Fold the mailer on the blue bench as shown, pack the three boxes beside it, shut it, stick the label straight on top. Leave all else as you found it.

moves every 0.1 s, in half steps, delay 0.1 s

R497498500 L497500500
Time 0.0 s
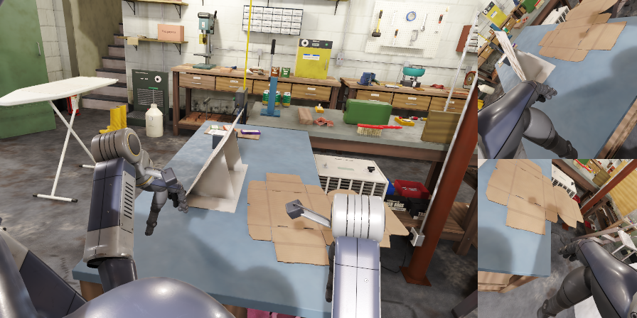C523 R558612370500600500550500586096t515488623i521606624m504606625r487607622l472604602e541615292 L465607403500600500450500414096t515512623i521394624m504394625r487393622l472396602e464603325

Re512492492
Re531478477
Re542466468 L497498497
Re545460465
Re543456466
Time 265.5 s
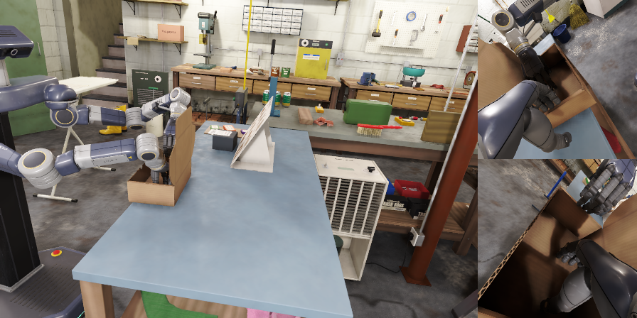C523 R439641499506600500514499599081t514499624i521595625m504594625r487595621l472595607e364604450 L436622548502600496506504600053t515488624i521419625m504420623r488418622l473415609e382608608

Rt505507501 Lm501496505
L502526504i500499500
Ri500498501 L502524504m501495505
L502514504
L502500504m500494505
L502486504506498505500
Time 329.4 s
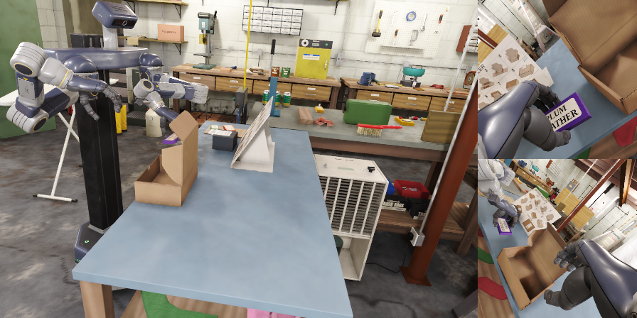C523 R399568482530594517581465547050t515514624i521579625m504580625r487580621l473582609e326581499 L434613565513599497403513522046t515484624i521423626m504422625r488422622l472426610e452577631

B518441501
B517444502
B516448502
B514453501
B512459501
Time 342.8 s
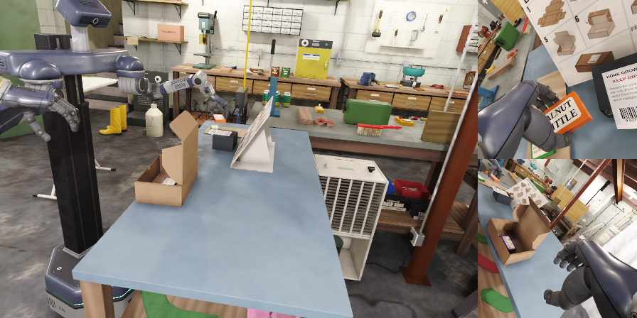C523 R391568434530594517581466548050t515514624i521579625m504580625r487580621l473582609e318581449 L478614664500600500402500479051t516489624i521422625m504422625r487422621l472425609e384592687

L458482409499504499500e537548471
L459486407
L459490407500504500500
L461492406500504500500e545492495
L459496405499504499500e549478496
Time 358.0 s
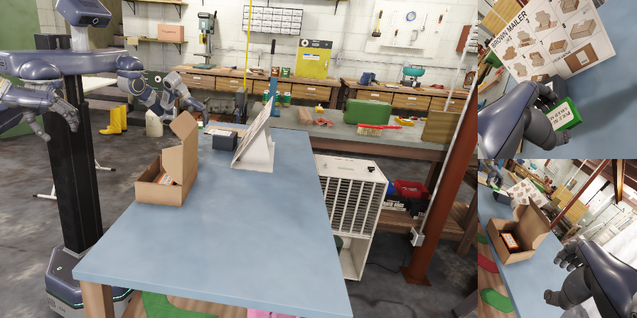C523 R391568433530594517581465548050t515514624i521579625m504580625r487580621l473582609e318581449 L455611612505600501401505490045t516483624i521423625m504423625r488423621l472426610e410613665

L461502406498502496500e614372481
L459500407499502499500e617366447
L458500409499502499500e608368409
L455500409498502496500e592380381
Re500500500 L455498409e569400363
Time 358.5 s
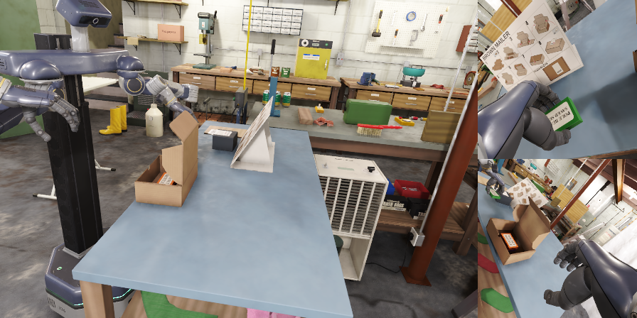C523 R391568433530594517581466548050t515514624i521579625m504580625r487580621l473582609e318581449 L444612586508600501401508492045t516483624i521423625m504423625r488423621l472426610e440579654

L457496408499502499500e546420356
L457498408499504499500e525432361
L459498407499506499500e502430368
L464498409500506500500e485428379
L469496405499506501500e473426395
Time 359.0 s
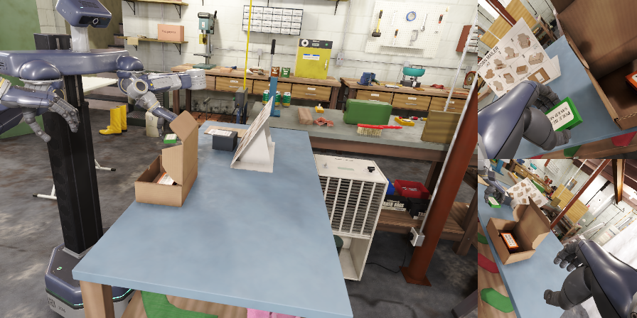C523 R391568433530594517581465548050t515514624i521579625m504580625r487580621l473582609e318580449 L432612560511599501401511495045t516483624i521423625m504423625r488423621l472426610e451555615

L475496405499506501500e469448408
L486496404499508501500e476482425
L500500404499508504500e481504440
L517502406499508507500e487516454
L532506410498508509500e492520466
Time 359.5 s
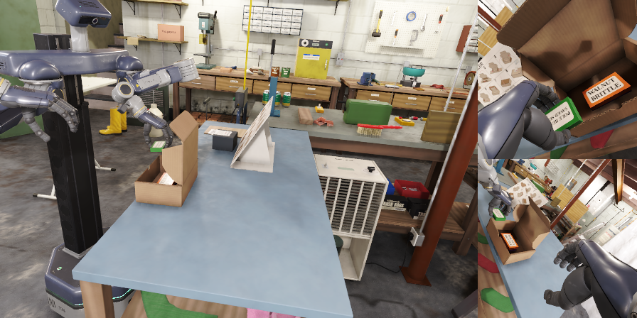C523 R391568433530594517581465548050t515514624i521579625m504580625r487580621l473582609e318581449 L427612532509600501400509501045t516483624i521423625m504423625r488423621l472426610e444545590

L544518418499506510500e497524476
L550532429499506510500e499534477
L545552449499506507500
L535568470499506501500
L522566487
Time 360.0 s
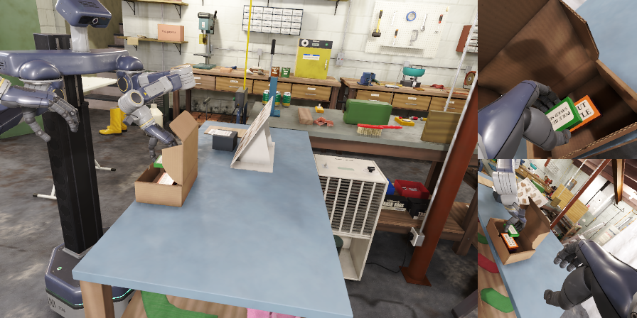C523 R391568433530594517581465548050t515514624i521579625m504580625r487580621l473582609e318580449 L438619510500600501400500507045t516483624i521423625m504423625r488423621l472426610e443553583

L511552499
L504534504
L502520504
hold
hold
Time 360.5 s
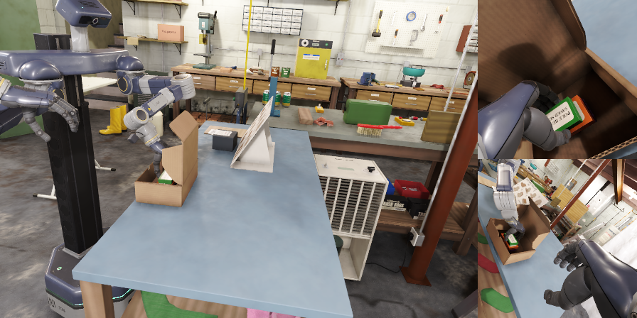C523 R391568433530594517581465548050t515514624i521579625m504580625r487580621l473582609e318580449 L441632508500600500400500508045t516483624i521423625m504423625r488423621l472426610e443561581

Lt500489499i499506499m501504499r499501500
Lt500496500i500502500m500501500r500501500
Lt500501500i500499500m500499500r500499500l500499500
Lt500502500i500498500m500498500r501497500l500497500
Lt500503500i500497500m500496500r500496500l500496500
Lt500504500i500496500m500495500r500495500l500495500
Lt500511500i500489500m500489500r500489500l500487499
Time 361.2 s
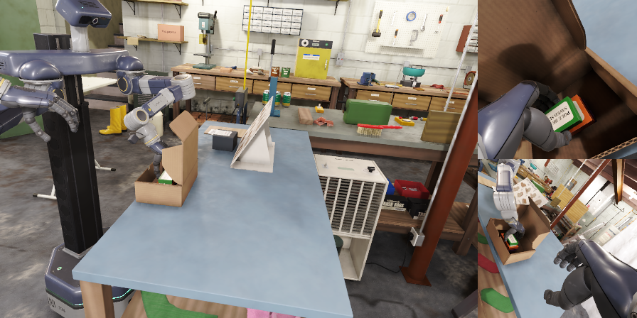C523 R391568433530594517581465548050t515514624i521579625m504580625r487580621l473582609e318580449 L441632508500600500400500508051t515487624i521420625m504420625r488419622l472423610e443561581

Lt500512500i500488500m500489500r500489500l500486499
Lr500491500
Ll501496499
L499496501l500497499
L499488501
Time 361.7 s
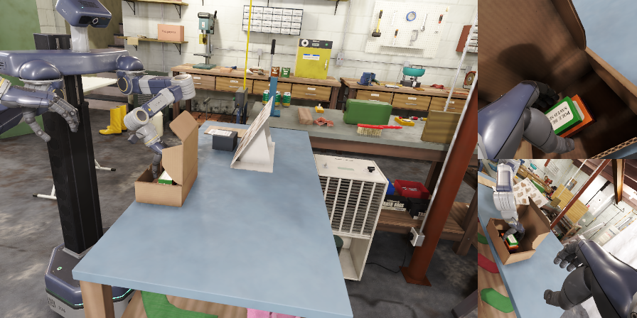C523 R391568433530594517581465548050t515514624i521579625m504580625r487580621l473582609e318580449 L441632508500600500400500508076t515499624i521408626m504408625r488407622l473409609e443561581

L499478501
L496462504499502499500
L492444506498504496500
L484426509497508489500e496456507
L472416513495512482500e492444506
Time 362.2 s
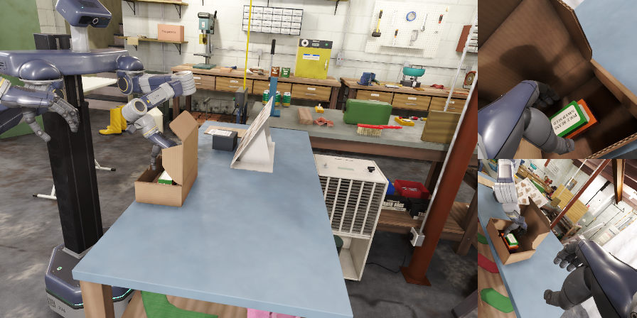C523 R391568433530594517581465548050t515514624i521579625m504580625r487580621l473582609e318580449 L440622509503600499401503511076t515499624i521408626m504408625r488407622l472406607e443557582

L464412516494514476500e488442505
L461410516494514473500e485446502
L464410516493516472500e483446507
L470412516493518472500e491460510
L481410518493518472500e498478517
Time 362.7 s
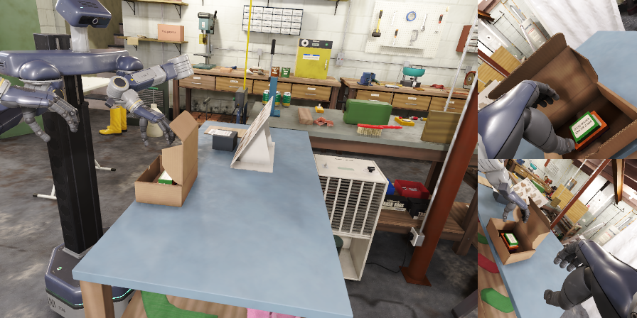C523 R391568433530594517581465548050t515514624i521579625m504580625r487580621l473582609e318581449 L432597512527596490407528524076t515499624i521408626m504408625r488407622l472406607e440541584

L493408520493516472500e508494524
L505410521491516474500e516506530
L517414520491516474500e519506539
L519428517493514478500e515504537
L516444515496510483500e513510528
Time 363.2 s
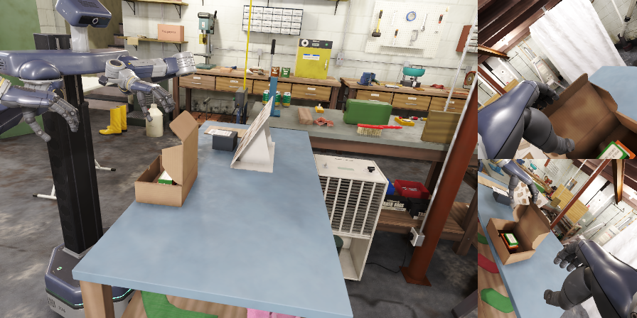C523 R391568433530594517581465548050t515514624i521579625m504580625r487580621l473582609e318580449 L433572516547585477422553534076t515499624i521408625m504408625r488407622l472406607e442539592

L509468508498504490500e509510514
hold
hold
hold
hold
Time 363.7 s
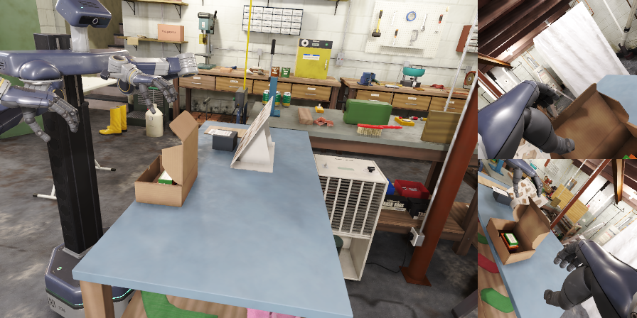C523 R391568433530594517581465548050t515514624i521579625m504580625r487580621l473582609e318580449 L435566517552582475427557536076t515499624i521408625m504408625r488407622l472406607e444540596

hold
L500500506
L500500506
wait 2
Le505514497
Le509530492
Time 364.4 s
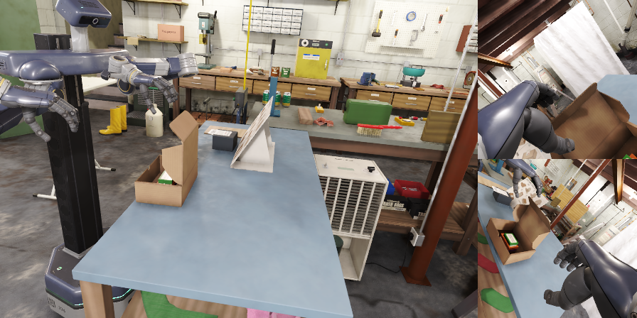C523 R391568433530594517581465548050t515514624i521579625m504580625r487580621l473582609e318580449 L435566518552582475427557536076t515499624i521408625m504408625r488407622l472406607e444540596

Le511540488
hold
Le504514496
hold
hold
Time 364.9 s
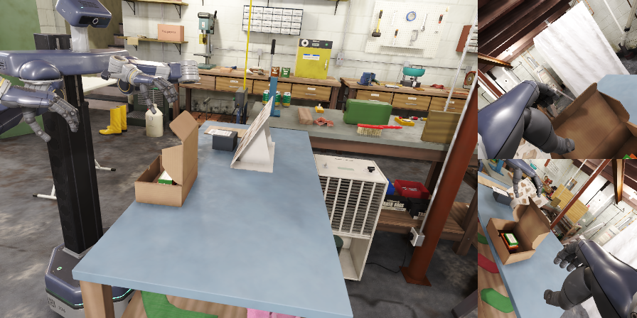C523 R391568433530594517581465548050t515514624i521579625m504580625r487580621l473582609e318580449 L435566518551582475426557536076t515499624i521408625m504408625r488407622l472406607e446547594

hold
B500496503
B500488509
B500478517
B500467525
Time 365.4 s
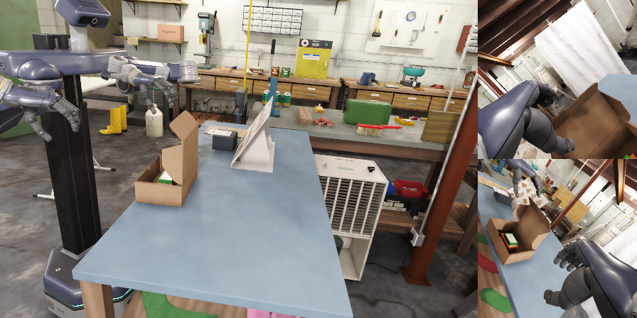C523 R393567432529594518580466549050t515514624i521579625m504580625r487580621l473582609e318580447 L435566517552582475426557534076t515499624i521408625m504408625r488407622l472406607e445547593

B500458532
B500452538
B500447542
B501443544
B501442545
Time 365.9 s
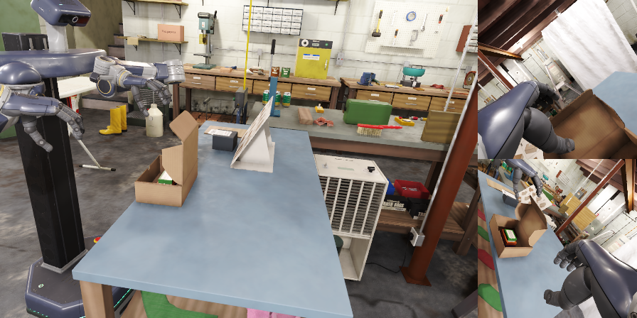C523 R401568417527594522572465560050t515514624i521579625m504580625r487580621l473582609e326580424 L432566507555582483422557524076t515499624i521408625m504408625r488407622l472406607e432547585

B501444545
B501447542
B500451538
B500457533
B500466527
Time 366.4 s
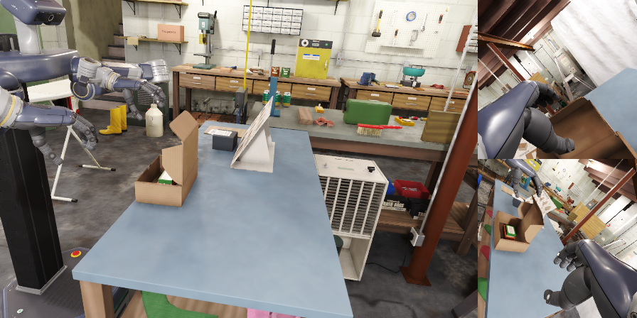C523 R415568402523594526562465571050t515514624i521579625m504580625r487580621l473582609e339580396 L430567496557582492419557511076t515499624i521408625m504408625r488407622l472406607e417547573

B500475520
B500485512
hold
hold
R508508521505502507500t500499500i500502500m500501500r500501500l500501500 L503496505t500498500i500501500m500502500r500501500l500502501 B500500500
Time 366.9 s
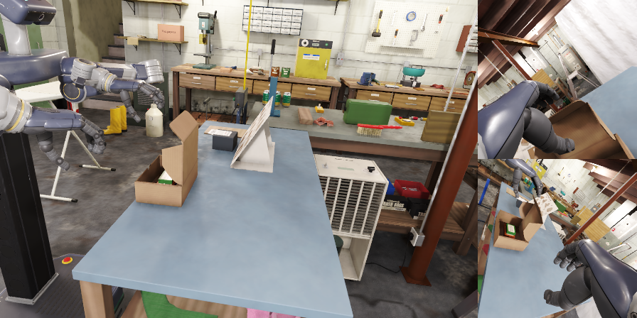C523 R420568398521594527558465574050t515514624i521579625m504580625r487580621l473582609e346580386 L430566493557582495418557507076t515499624i521408625m504408625r488407622l472406607e412547568

R519524536511504515500t500490500i500510500m500509500r500510500l500506500 L510494498t500490500i500510500m500510500r500510500l501510502
R529538545518508522500t500482500i500518500m500518500r500518500l500512498 L517494493t500488500i500512500m500512500r500512500l501512502
R536544556520510526500t501477499i500524499m500524500r500522500l500516495 L521494495t500489500i500511500m500506500r500511500l500506501
R538546566521508527500t501482499m500518500l500513495 L523492502t500491500i500503500m500502500l500503500
R538544569521508527500l499510495e524526516 L521492503t499499500i500502500m500502500
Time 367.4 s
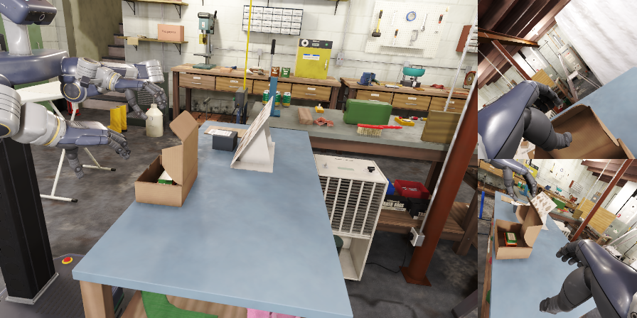C523 R427577410506592539568467565091t515494624i521601625m504600626r487600622l473596606e351586388 L435565492557582496418557507053t516487624i521420626m504418625r488419622l473416610e412547569

R536546567521510527500t500496499r500505500l499506497 L520492502t500494500i500505500m500504500
R536546565521510527500 L520492499t501483497i500512498m500507499
R538546563521510527500 L521494500t500501500i500499500m500501500
R538546563521510527500 L523494502i500496500
R536548565521508527500 L523494502e499500507
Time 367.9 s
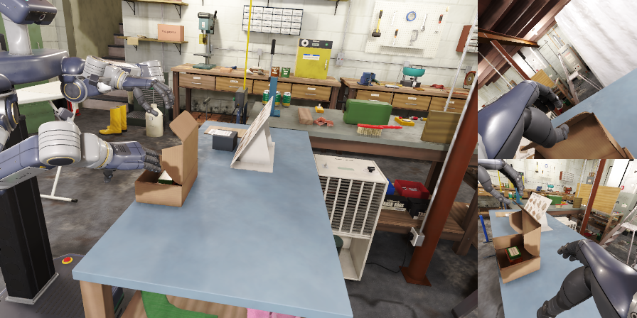C523 R437590429487580558582475552096t515488623i521606624m504606626r487607622l472604602e358594394 L441564492557582496418557507039t516478624i521425625m504422625r488420622l473418610e412548570

R535548566520508526500e524524524 L523494502t500504500e497496506
R535546566520510526500e521524524 L521494503
R532546566521510527500 L520494502
R529548566521510527500 L521494500
R528548565521510527500 L523494502
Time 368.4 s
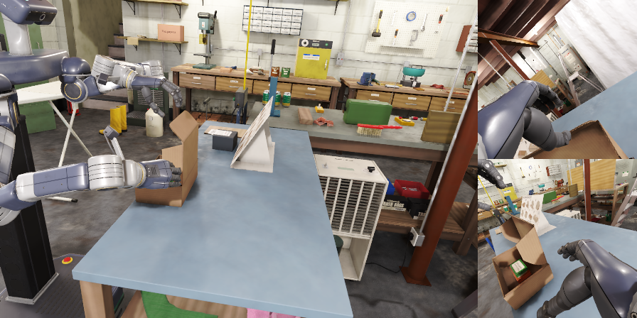C523 R447603448473561575590489541096t515487623i521606624m504606626r487607622l472604602e365602401 L448562491557582495418557507049t515485624i521421625m504421625r488420622l473418610e412548572

R524548567521510527500 L523494502
R518548567521510527500 L520494502
R512548567520510526500e506530529 L520496502
R508548569520510526500e502530528 L521498500
R500548569521510527500 L521502500
